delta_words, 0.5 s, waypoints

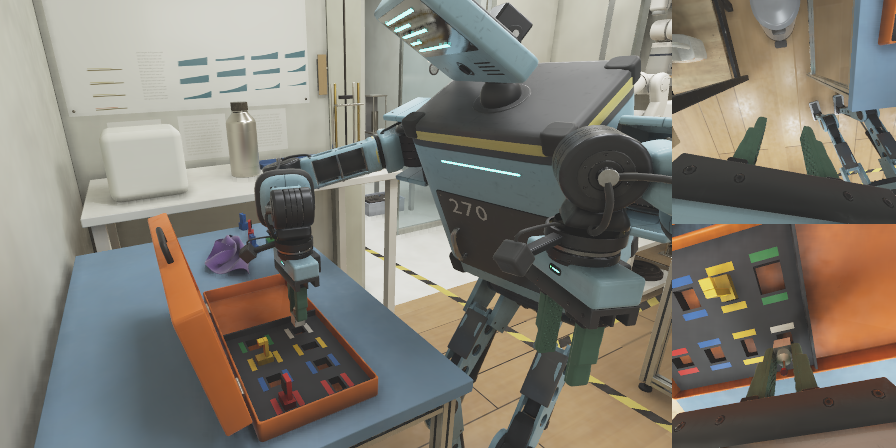R -84 427 693, 0 100 0, -45 0 89, 20. L 236 294 373, 0 100 0, -11 0 99, 44. Base. Camera 1293, -1 34 94, 100 3 0

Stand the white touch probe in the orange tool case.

R left 1 down 14 away 2 tipaway 0 close 8 L right 0 tipaway 0 open 1 B499500500
